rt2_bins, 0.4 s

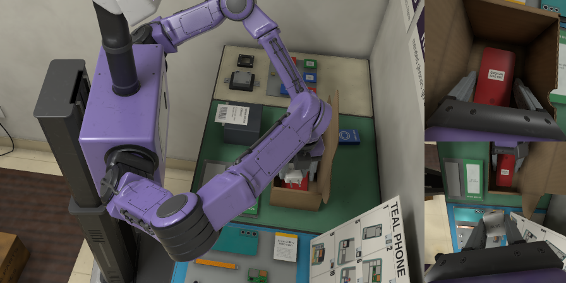R 445 -178 244, -1 7 -100, 100 8 0, 39. L 502 -28 21, -8 -49 -87, -99 17 0, 81. Base. Camera 257 -795 1107, 0 63 -77, 100 0 0

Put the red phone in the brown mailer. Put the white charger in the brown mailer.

0 128 128 128 128 128 128 164 126 129 174 128 128 128 32 128 128 128
